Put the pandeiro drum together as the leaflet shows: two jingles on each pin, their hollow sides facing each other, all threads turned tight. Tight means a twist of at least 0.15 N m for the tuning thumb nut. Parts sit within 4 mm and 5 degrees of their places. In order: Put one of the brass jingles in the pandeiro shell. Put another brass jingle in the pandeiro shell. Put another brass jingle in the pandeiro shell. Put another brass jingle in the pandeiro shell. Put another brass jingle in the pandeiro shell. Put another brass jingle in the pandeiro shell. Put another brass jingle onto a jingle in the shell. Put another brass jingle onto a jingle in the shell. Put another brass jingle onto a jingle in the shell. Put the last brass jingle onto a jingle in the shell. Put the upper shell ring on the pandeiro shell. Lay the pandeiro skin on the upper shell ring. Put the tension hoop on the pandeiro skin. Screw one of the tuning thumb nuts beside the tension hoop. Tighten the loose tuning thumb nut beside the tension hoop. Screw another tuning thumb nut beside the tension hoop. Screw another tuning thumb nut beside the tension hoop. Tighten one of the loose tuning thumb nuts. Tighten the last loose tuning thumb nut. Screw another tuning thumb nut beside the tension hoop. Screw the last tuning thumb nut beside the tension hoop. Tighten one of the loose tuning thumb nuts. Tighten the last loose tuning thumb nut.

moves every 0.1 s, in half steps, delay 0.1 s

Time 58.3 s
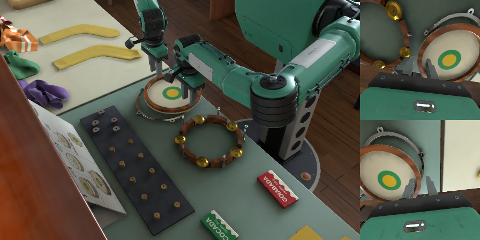C545 R472703514500600500440500580032e452624602 L502703473500600500440500580032e550631395

hold
hold
R502500500 L502502500
R506512499500498500500 L500516502
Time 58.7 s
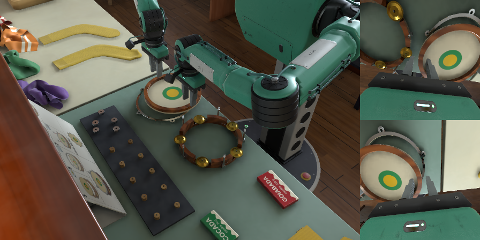C545 R472703514500600500440500580032e452624601 L503703472500600500440500580032e550631394

R508526499 L500528504
R506532499 L500532504
R502526498500500500477 L500528502500500500477
R502514500 L502516502
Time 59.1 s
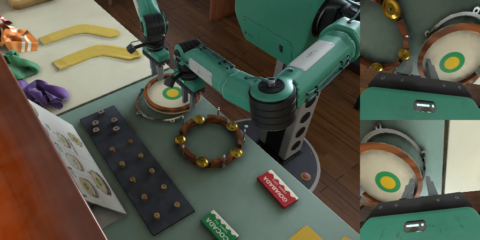C545 R473709514500600500440500580028e452627600 L502709473500600500440500580032e549635395

hold
hold
R504496500 L504494500
R504476500500500500495 L504474498500500500495
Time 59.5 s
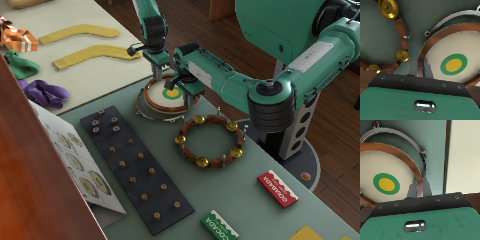C545 R473710514500600500439500580014e452627600 L502710473500600500440500580014e549635395

R505454493 L505452493
R524450467 L524448465
R545460434e478480416 L545460432e564470440
R560478409e474486382 L558480407e588478427
